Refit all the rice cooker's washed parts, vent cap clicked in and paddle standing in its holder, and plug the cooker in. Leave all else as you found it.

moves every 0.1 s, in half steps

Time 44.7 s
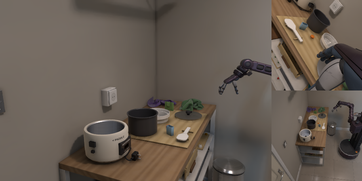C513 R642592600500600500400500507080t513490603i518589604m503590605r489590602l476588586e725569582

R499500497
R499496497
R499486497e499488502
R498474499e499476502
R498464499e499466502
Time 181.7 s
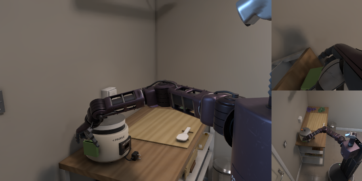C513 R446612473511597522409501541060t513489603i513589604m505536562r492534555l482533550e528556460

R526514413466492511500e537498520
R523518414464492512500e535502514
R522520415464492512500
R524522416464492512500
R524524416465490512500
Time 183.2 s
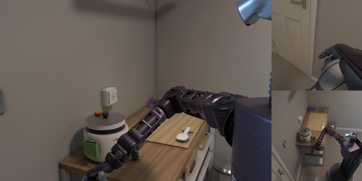C513 R461628411488582444402500520060t513489603i513589604m505536562r492534555l482533550e539563464

hold
hold
hold
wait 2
R498502499
hold
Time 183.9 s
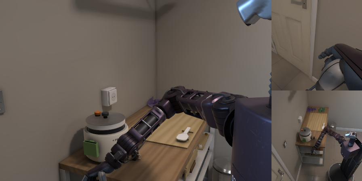C513 R461628411489582444402500520060t513489603i513589604m505536562r492534555l482533550e539563464

R501500498
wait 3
Ri502500500m499501508
Ri505500501m499508526
Ri506501501m499531539
Ri505500500m501551532
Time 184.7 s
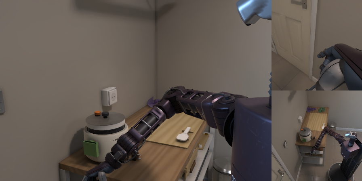C513 R461628411489582444402500520062t513489603i516589604m504540581r492534555l482533550e539563464

Rm501540515
Rm501524502
hold
hold
hold
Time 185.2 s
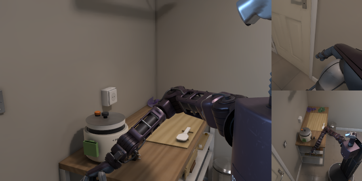C513 R461628411489582444402500520080t513489603i520586605m505589605r492534555l482533550e539563464

B499499500
B497495499
B494490497
B491484496
B487478494
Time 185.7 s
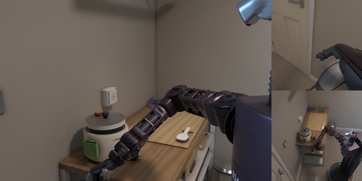C513 R464628418488582444402500521080t513489603i520586605m505589605r492534555l482533550e542563468

B484472493
B481467492
B478463490
B475458489
B473454488
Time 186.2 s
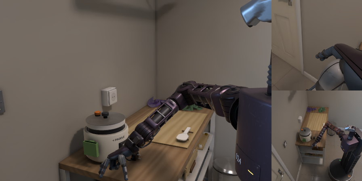C513 R477628442486582445403500524080t513489603i520586605m505589605r492534555l482533550e556563489

B470450487
B468448486
B467444486
B466442485
B464441484
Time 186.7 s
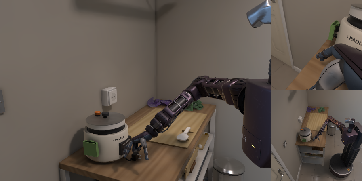C513 R498628479483582445404500529080t513489603i520586605m505589605r492534555l482533550e579563520

B463439484
B463438484
B463438484
B463439484
B464440485
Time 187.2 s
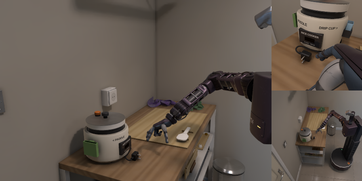C513 R522628515480582446406500535080t513489603i520586605m505589605r492534555l482533550e608563554

B465441485
B466442485
B468446486
B469449486
B471452487
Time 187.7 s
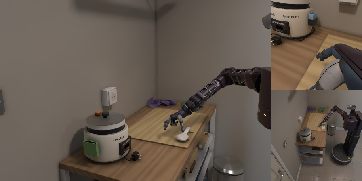C513 R551628552477582448408500540080t513489603i520586605m505589605r492534555l482533550e636563584

B474456489
B476460490
B479465491
B482470492
B485475493
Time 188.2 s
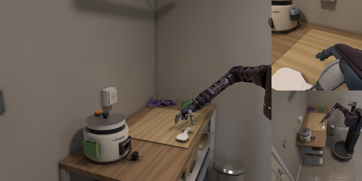C513 R568628573475582448410500543080t513489603i520586605m505589605r492534555l482533550e656563603

B488480495
B492486497
B496492498
hold
hold
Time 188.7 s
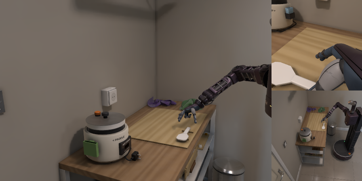C513 R573628579474582449410500544080t513489603i520586605m505589605r492534555l482533550e662563609

hold
hold
hold
hold
hold
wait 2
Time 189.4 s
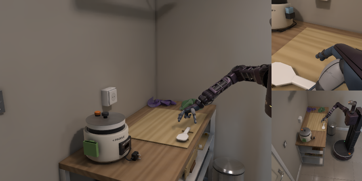C513 R573628579475582449410500544080t513489603i520586605m505589605r492534555l482533550e662563609

R499520488t500507501i500498500m500495500
R496538480t500517501i500490500m500488500
R494544480m500488500
R495544482t500513500i500494499m500488500
R496542485i500493499m500488500e491540491
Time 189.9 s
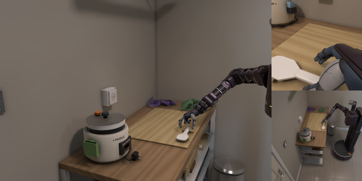C513 R572637575475582449410500544056t513506604i519575606m505576605r492534555l482533550e658568608

R495538487500502500500t500507500i500490500m500489500
R497524492t500505500i500491500m500495500
Ri500496500m500497500
Rt500503500m500498500
Rt500509499i500497499m500494499r500501498l500500499
